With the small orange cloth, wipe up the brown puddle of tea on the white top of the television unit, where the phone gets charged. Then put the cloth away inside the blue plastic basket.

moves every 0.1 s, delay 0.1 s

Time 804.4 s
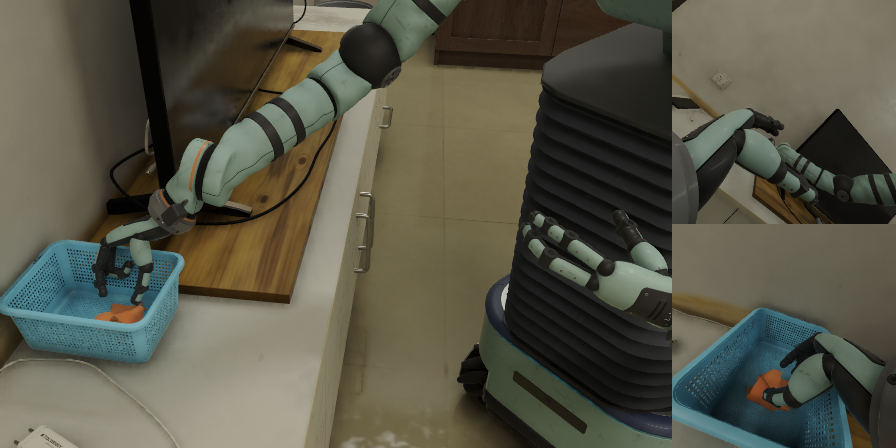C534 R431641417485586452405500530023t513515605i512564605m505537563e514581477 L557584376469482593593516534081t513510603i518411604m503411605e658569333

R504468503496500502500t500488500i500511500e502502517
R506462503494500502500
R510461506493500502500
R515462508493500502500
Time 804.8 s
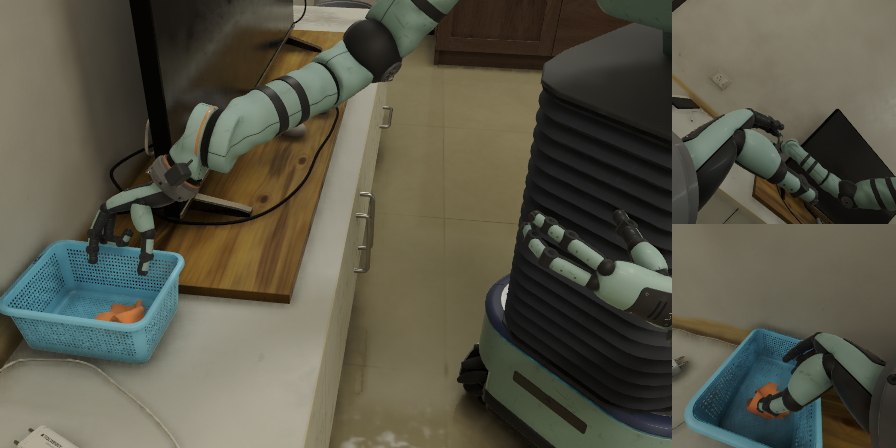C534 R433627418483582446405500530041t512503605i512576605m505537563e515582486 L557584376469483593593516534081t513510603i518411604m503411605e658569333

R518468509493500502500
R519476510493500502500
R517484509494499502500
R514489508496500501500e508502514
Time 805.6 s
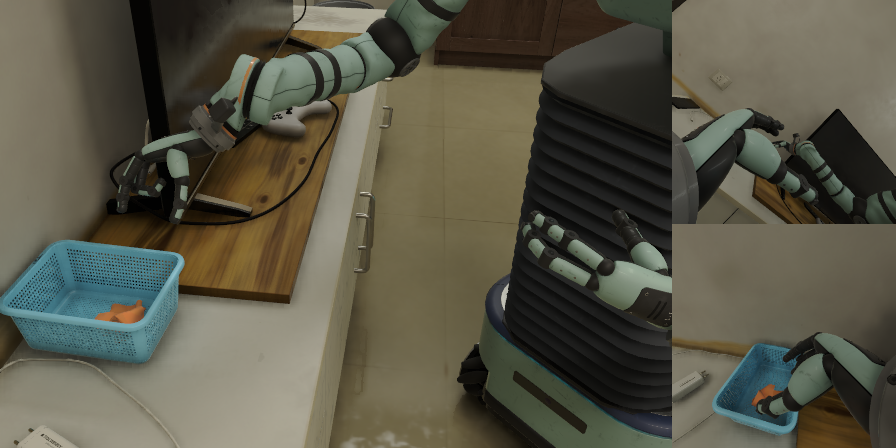C534 R443613424480574436405500530042t513502605i512576605m505537563e524586501 L557584376469483593593516534081t513510603i518411604m503411605e658569333

hold
hold
hold
hold
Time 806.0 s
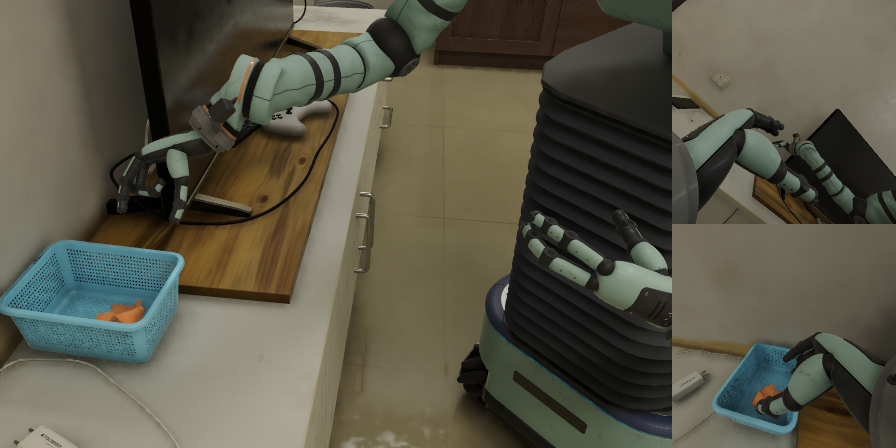C534 R443613424480574436405500530042t513502605i512576605m505537563e524586501 L557584376469483593593516534081t513510603i518411604m503411605e658569333

hold
hold
hold
hold
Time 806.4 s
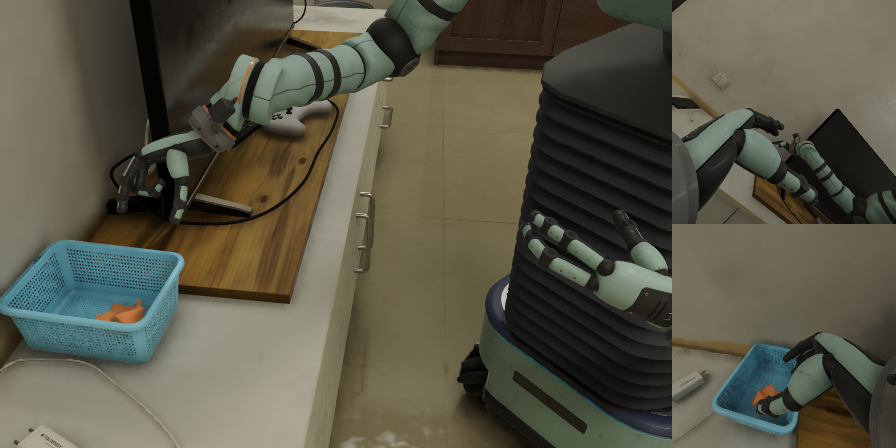C534 R443613424480574436405500530042t513502605i512576605m505537563e524586501 L557584376469483593593516534081t513510603i518411604m503411605e658569333

hold
hold
hold
hold
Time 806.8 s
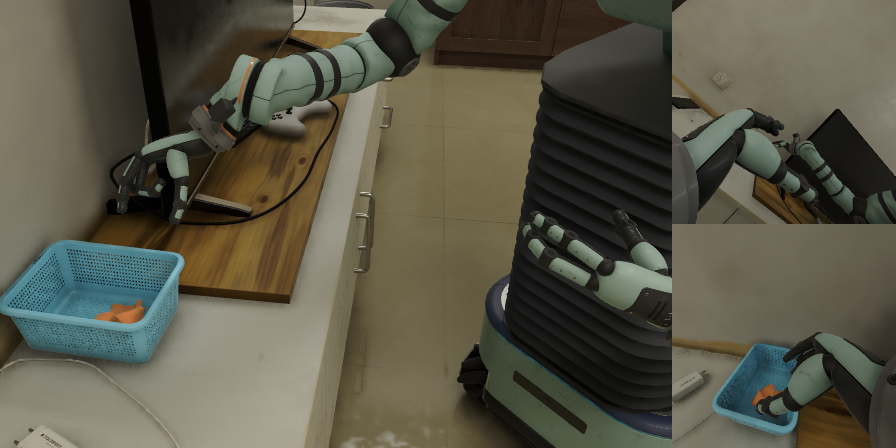C534 R443613424480574436405500530042t513502605i512576605m505537563e524586501 L557584376469483593593516534081t513510603i518411604m503411605e658569333

hold
hold
hold
hold
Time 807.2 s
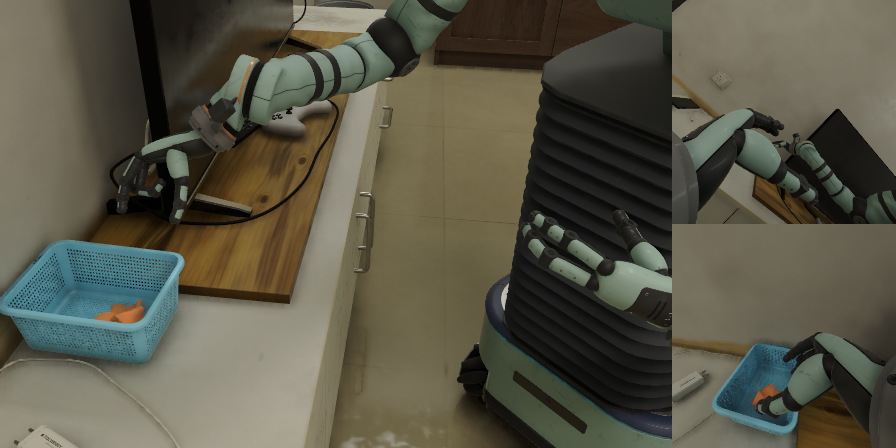C534 R443613424480574436405500530042t513502605i512576605m505537563e524586501 L557584376469483593593516534081t513510603i518411604m503411605e658569333

done
